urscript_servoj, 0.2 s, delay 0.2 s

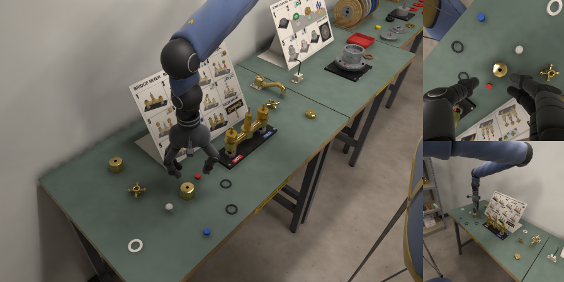R joints 89 24 -113 105 -68 -7 141, 677 -50 106, -1 0 -100, 88 47 -1, 59, tips 0 -41 177, 15 40 178, -15 40 178. Torso joints 901. Camera 312 507 844, 34 -64 -69, -88 -47 0
servoj([1.5494, 0.4218, -1.9674, 1.8332, -1.1847, -0.1198, 2.4691])
rq_move(156)
set_thumb([0.000, -0.041, 0.177])
set_index([0.015, 0.040, 0.178])
set_middle([-0.015, 0.040, 0.178])
set_torso([0.901])

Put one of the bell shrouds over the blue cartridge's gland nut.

servoj([1.5050, 0.3799, -1.9695, 1.7757, -1.1614, -0.1491, 2.4508])
rq_move(155)
set_thumb([0.000, -0.042, 0.177])
